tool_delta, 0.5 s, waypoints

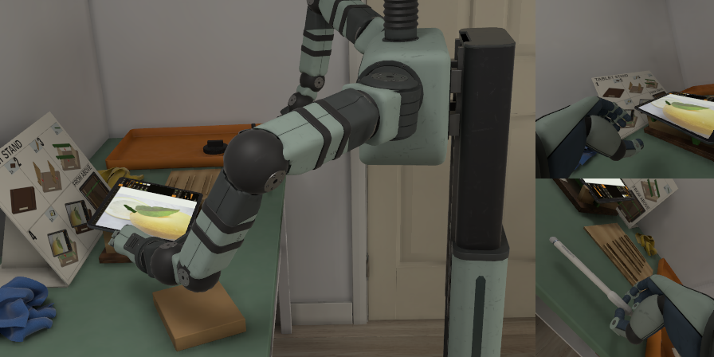R -39 653 1724, -1 100 0, -100 -1 5, 3, tips 15 27 90, 15 48 91, 5 37 54, -9 35 48. L -284 574 1133, -11 61 79, 82 51 -27, 33, tips 13 -16 104, 18 -61 105, 3 -62 105, -11 -62 102. Base. Camera 688, -2 37 93, 100 6 0

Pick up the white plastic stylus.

R499500487498503502497t501507497i501494497m500501499r500501499 L500500500500500500499t500500500 B500500500
